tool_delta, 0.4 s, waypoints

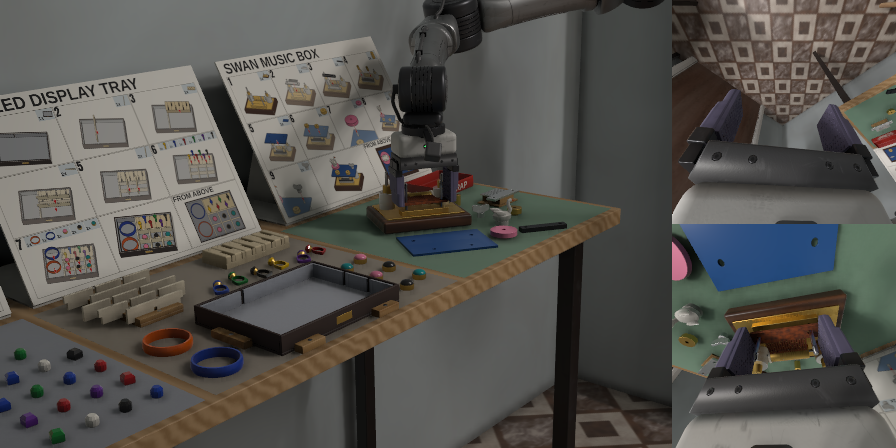R 129 423 1542, 0 100 0, -97 0 -24, 77. L 698 247 1419, 0 100 0, -99 0 14, 94. Base. Camera 479, -1 29 96, 100 3 0

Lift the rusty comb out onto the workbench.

R500499452500500500490 L500500500
